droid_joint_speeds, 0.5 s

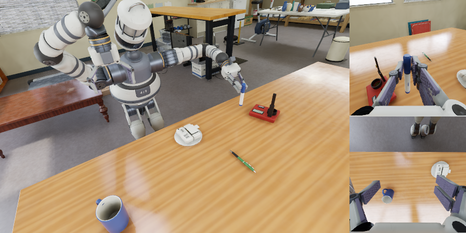R joints 164 31 72 78 -49 -109 47, 395 -181 1088, 0 0 -100, 0 100 0, 120. L joints 134 101 70 124 -111 -24 -166, 485 377 938, 92 -24 -32, -29 -95 -9, 19. Torso joints 382. Camera 1024 -252 1360, -73 34 -59, 49 87 -10

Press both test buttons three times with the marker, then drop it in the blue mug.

[0.00, 0.00, 0.00, 0.00, 0.00, 0.00, 0.00, 0.00, 0.03, -0.32, -0.02, 0.32, -0.09, 0.02, 0.27, 0.91, 0.000]
